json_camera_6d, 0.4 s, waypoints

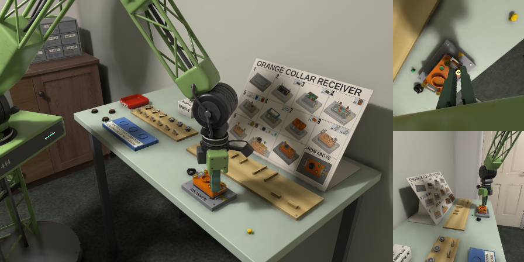R 48 155 900, 2 89 46, 10 46 -89, 10. Camera 1410, -1 -89 -46
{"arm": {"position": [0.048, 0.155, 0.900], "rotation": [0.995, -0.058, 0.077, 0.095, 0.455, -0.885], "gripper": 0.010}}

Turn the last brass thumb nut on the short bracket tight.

{"arm": {"position": [0.048, 0.155, 0.900], "rotation": [0.996, -0.054, 0.069, 0.086, 0.456, -0.886], "gripper": 0.025}}
